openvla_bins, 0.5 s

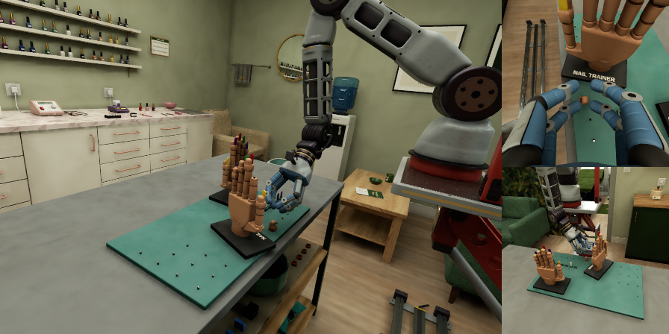R 73 106 757, -53 81 -25, -75 -31 58, 15, tips 18 -16 146, 18 15 146, -18 13 146, -18 -14 146. Camera 412, 9 -95 -30

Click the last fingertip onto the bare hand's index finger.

122 138 124 180 147 95 34 128 128 128 128 128 128 128 128 128 128 128 128
